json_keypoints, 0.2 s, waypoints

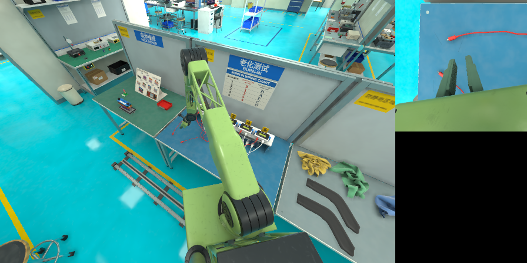R 847 200 110, 22 45 -87, 91 -43 0, 21. Base. Head -10 52. Camera 14 181 1088, 61 -11 -79, -17 -99 0
{"arm": {"points": [820.9, 146.2, 214.3, 828.4, 209.1, 110.4, 865.1, 191.9, 110.5]}, "base": [0.0, 0.0, 0.000], "head": [-0.173, 0.907]}

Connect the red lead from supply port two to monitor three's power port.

{"arm": {"points": [796.8, 148.8, 202.9, 786.9, 211.4, 99.0, 826.9, 204.5, 99.0]}}
